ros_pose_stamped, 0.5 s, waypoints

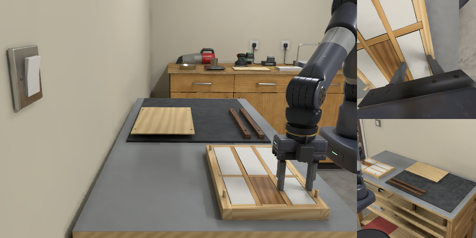R 428 406 41, 0 0 -100, -100 0 0, 58. Base. Camera 724 1138 409, -2 -96 -27, -100 2 1
pose: {position: {x: 0.4282, y: 0.4059, z: 0.0412}, orientation: {x: -0.705, y: 0.709, z: 0.000, w: 0.002}}
gripper: {position: 0.0577}
base: {forward: 0.0000, left: 0.0000, turn_left: 0.000}

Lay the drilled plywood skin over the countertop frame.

pose: {position: {x: 0.4287, y: 0.4043, z: 0.0603}, orientation: {x: -0.705, y: 0.709, z: 0.000, w: 0.003}}
gripper: {position: 0.0615}
base: {forward: -0.0001, left: 0.0002, turn_left: 0.000}
